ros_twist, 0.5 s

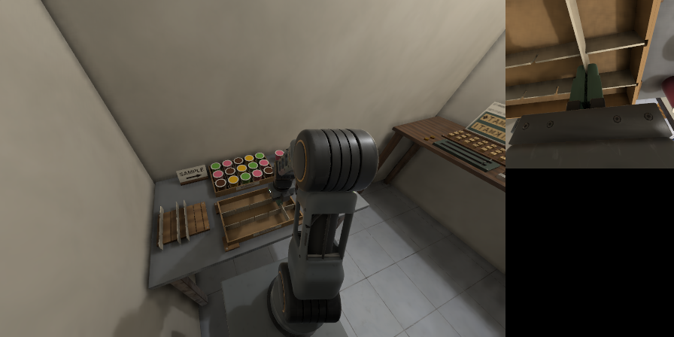R 391 -100 53, 1 0 -100, 3 -100 0, 1. Camera 18 141 662, 68 -22 -70, -31 -95 0

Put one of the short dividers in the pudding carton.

twist: {linear: {x: 0.000, y: 0.000, z: -0.026}, angular: {x: 0.00, y: 0.00, z: 0.00}}
gripper: {position: 0.000}
